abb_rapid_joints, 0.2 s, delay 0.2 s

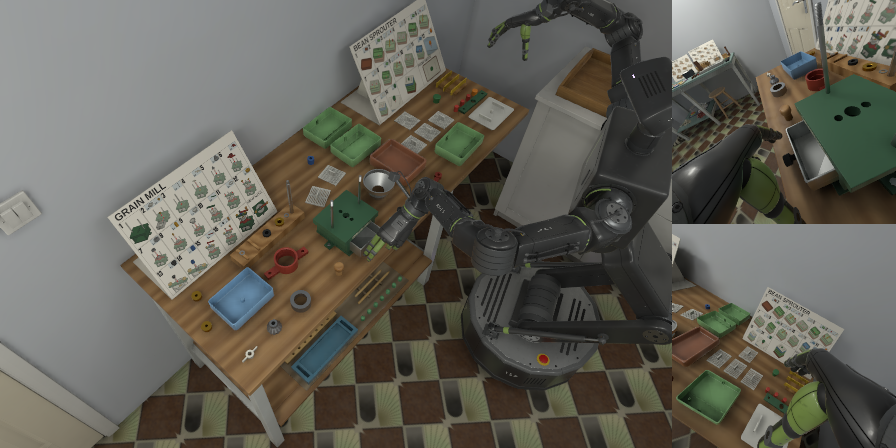R joints 125 73 -87 111 -87 87 -126, 434 -311 316, 4 25 -97, 98 -18 0, 96, tips 15 -12 123, 21 106 124, 4 106 125, -13 107 122, -28 104 102. L joints 104 49 -120 98 58 -82 135, 555 355 46, 25 -5 -97, -25 -97 -1, 96, tips 10 17 121, 22 -113 121, 4 -117 124, -10 -43 56, -22 -42 51. Torso joints 340. Base. Camera 287 1151 1287, 27 -52 -81, -89 -45 -1
T_ROB_R: MoveAbsJ [125.2,73.3,-86.5,110.7,-87.0,87.1,-125.7], vmax, fine, tool0;
T_ROB_R: g_MoveTo 96.0;
T_ROB_R: Set_thumb [15.0,-12.0,123.1];
T_ROB_R: Set_index [21.1,105.6,124.2];
T_ROB_R: Set_middle [4.0,106.3,125.3];
T_ROB_R: Set_ring [-12.5,106.7,121.6];
T_ROB_R: Set_little [-28.1,104.4,102.2];
T_ROB_L: MoveAbsJ [104.3,49.2,-119.9,97.7,57.7,-82.3,135.0], vmax, fine, tool0;
T_ROB_L: g_MoveTo 96.0;
T_ROB_L: Set_thumb [9.9,16.8,120.8];
T_ROB_L: Set_index [22.3,-112.7,121.3];
T_ROB_L: Set_middle [4.4,-116.8,123.6];
T_ROB_L: Set_ring [-10.0,-42.9,56.0];
T_ROB_L: Set_little [-22.0,-42.0,50.8];
Set_torso [340.1];
Set_base [0.0,0.0,0.0];

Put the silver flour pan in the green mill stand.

T_ROB_R: MoveAbsJ [125.2,73.2,-86.5,110.7,-87.0,87.1,-125.7], vmax, fine, tool0;
T_ROB_L: MoveAbsJ [103.5,44.5,-118.9,96.5,59.4,-84.1,137.5], vmax, fine, tool0;
T_ROB_L: Set_thumb [9.1,17.4,120.6];
T_ROB_L: Set_index [22.4,-114.6,120.9];
T_ROB_L: Set_middle [4.9,-117.0,123.7];
T_ROB_L: Set_ring [-10.2,-43.1,55.9];
T_ROB_L: Set_little [-21.6,-42.0,50.7];
Set_base [-0.1,0.0,0.0];
